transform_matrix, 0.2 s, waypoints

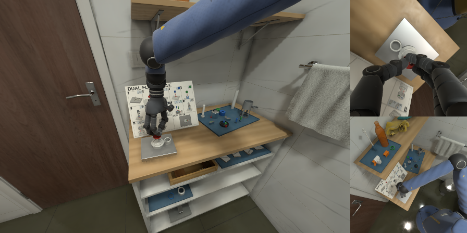R 556 227 105, -8 1 -100, -93 35 8, 0, tips 0 -12 175, 15 2 175, -15 20 179. Base. Head 16 31. Camera 142 23 460, 83 23 -51, 27 -96 0
matrix: -0.352 -0.932 -0.084 0.556 -0.936 0.352 0.013 0.227 0.018 0.083 -0.996 0.105; gripper: 0.000; thumb: 0.000 -0.012 0.175; index: 0.015 0.002 0.175; middle: -0.015 0.020 0.179
base: 0.000 0.000 0.000
head: 0.275 0.535

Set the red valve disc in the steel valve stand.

matrix: -0.352 -0.932 -0.084 0.556 -0.936 0.352 0.012 0.227 0.018 0.083 -0.996 0.101; thumb: 0.000 -0.003 0.172; index: 0.015 0.002 0.174; middle: -0.015 0.009 0.175
